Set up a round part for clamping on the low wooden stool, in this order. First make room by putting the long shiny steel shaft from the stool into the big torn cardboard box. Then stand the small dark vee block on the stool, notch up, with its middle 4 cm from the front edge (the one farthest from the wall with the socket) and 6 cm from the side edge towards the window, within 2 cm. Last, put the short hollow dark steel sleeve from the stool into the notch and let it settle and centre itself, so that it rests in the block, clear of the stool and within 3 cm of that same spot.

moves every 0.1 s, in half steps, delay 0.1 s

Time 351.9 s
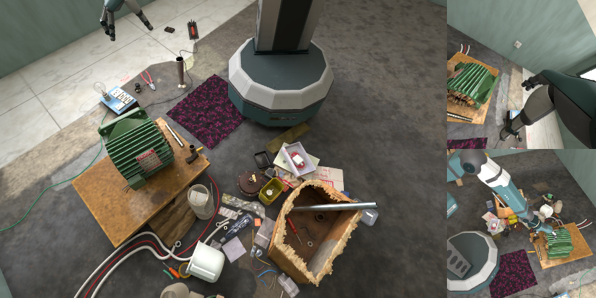C562 R427602410500600500407500464096t515488623i521606624m504606625e499477442

hold
Rm500498500
Ri498500500m500481499
Ri496500500m500456485
Ri495500500m501444462
Rm502458456
Ri498500500m502481468
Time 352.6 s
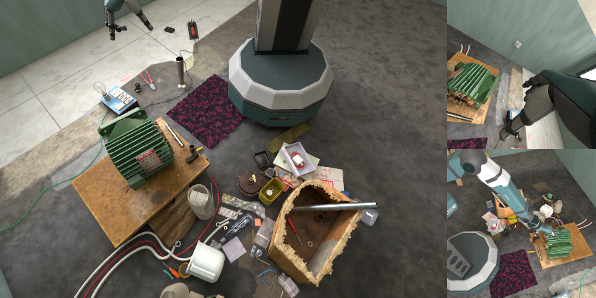C562 R427602410500600500407500464073t515488623i517605624m505548592e499477442

hold
Rm501498493
Rt500501500i499499500m500500495
R502498498500500502500t500511501i499489501
R506496496498498508500t500514501
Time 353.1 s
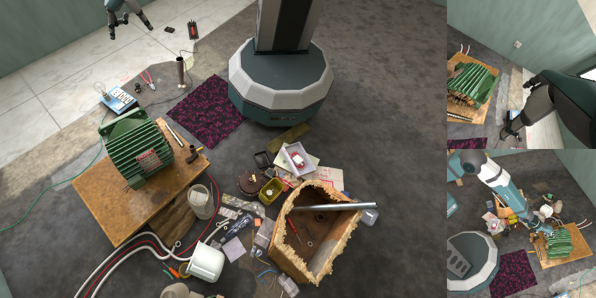C562 R427602410500600500407500464067t515491624i515602625m506544575e499476442

R510494492495496516500t500515501i500485501
R516492489493494522500t500513500i500487500
R520492487491494528500t500513500i500487500
R523490485491494530500t500513500i500489500
R523490483489492532500t500512500i500488500
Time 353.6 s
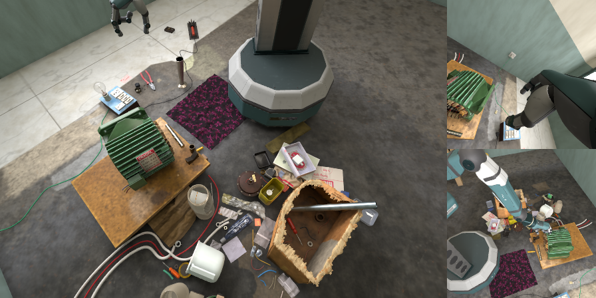C562 R431600407479597493411478460034t515513624i515581625m506544574e500475440

R523488481489492534500t500510500i500490500
R529488479489492532500t500507500i500495500
R533484475491490532500t500502500i500497500
R541478467495486528500t500499500i500499500
R549472458501484518500t500507498i501489498m500500499
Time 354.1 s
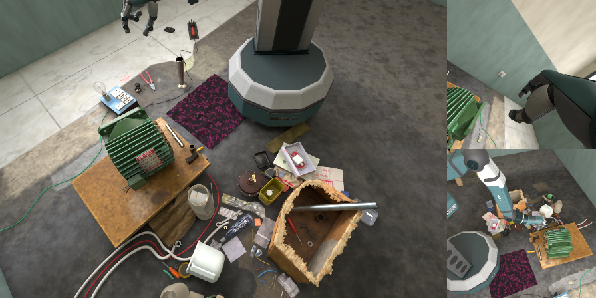C562 R438595401453587483426451455021t515522624i515572625m506544574e501477435

R545472460506484508500t500501500i500498500m500499500
R533478469506488502500t501511498i501490498m500500498
R521486481504492498500t500498501i500504501m500500501
R510494490
Ri499506501
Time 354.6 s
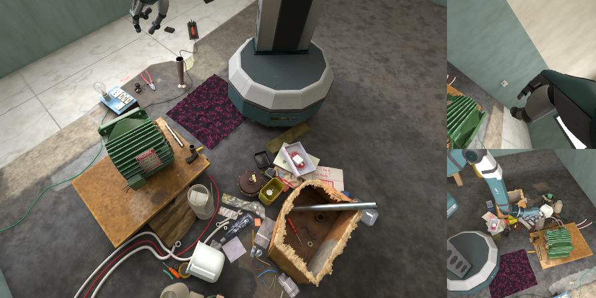C562 R446590394452586482432450447012t516527624i516566625m506543574e505473432

R500502498500500500500
hold
R500502500
R500506500e500506500
R500512500e500512500
R500520500e500520500
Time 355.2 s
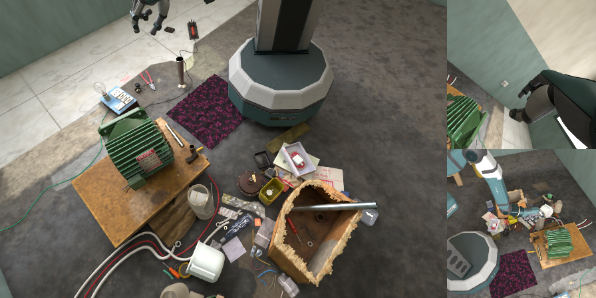C562 R446591394452586482432450447018t515523625i515570625m506543575e506473432

R500526500e500526500
R500532500e502532500
R500538500e502538500
R500544500e500544500
R500548500e498548498
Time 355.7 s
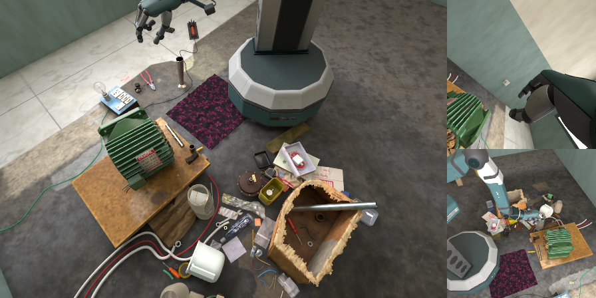C562 R446599394452586482432450447018t515523625i515570625m506543575e506481432

R500552500e496552498
R500548500e498548498
R500542500e500542500
R500542500e500542500
R500542500e500542500
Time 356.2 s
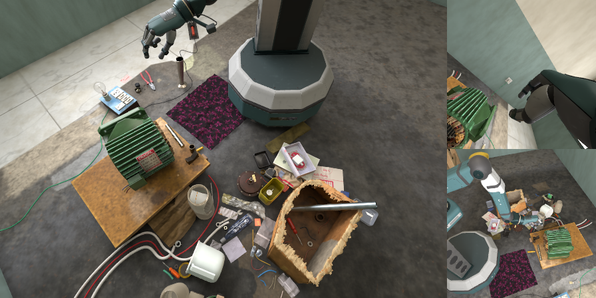C562 R446612394452586482432450447018t515523625i515570625m506543575e505494431

R500544500e500542500
R500540500e502540500
R500544500e500544500
R500542500e500542500
R500538500e500538500
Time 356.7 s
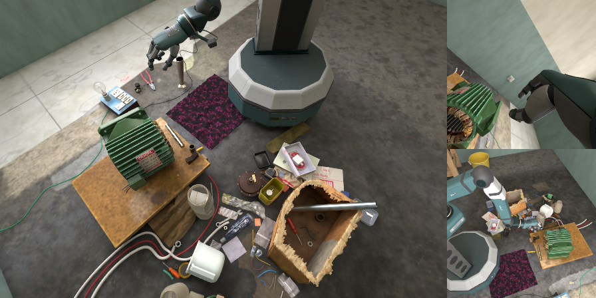C562 R446625394452586482432450447018t515523625i515570625m506543575e505508431

R500538500e500538500
R500540500e500540500
R500540500e502540500
R502542500e500542500
R500542500e500542500
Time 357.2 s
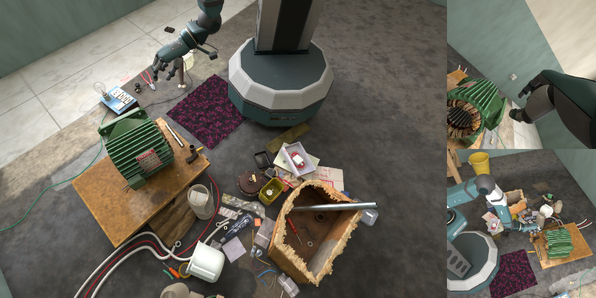C562 R446634394452586482432450447018t515523625i515570625m506543575e505517431

R500540500e500540500
R500540500e500540500
R500540500e500540500
R500540500e500540500
R500538500e500538500
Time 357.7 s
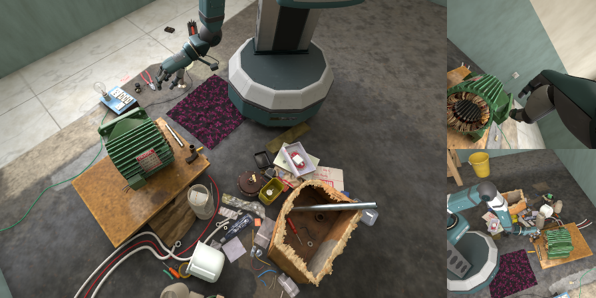C562 R446645394452586482432450447018t515523625i515570625m506543575e505528431

R500538500e500538500
R500538500e500538500
R500538500e500538500
R500538500e500538500
R500538500e502538500
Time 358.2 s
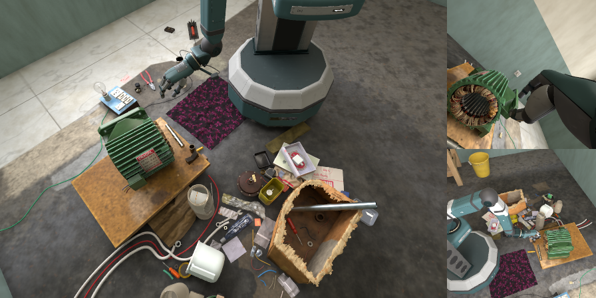C562 R446656394452586482432450447018t515523625i515570625m506543575e505538431

R500542500e500542500
R500542500e500542500
R500540500e500540500
R500538500e500538500
R500538500e500538500
